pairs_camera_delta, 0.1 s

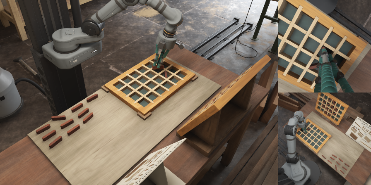R 104 -161 1451, -24 70 68, -50 -68 53, 15. Base. Camera 963, 1 -72 -69

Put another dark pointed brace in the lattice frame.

position x=+0 y=+4 z=+2 rotation rx=+1.0 ry=+0.2 rz=+0.0 grip=-6 | base forward=+0 left=+0 turn_left=+0.0
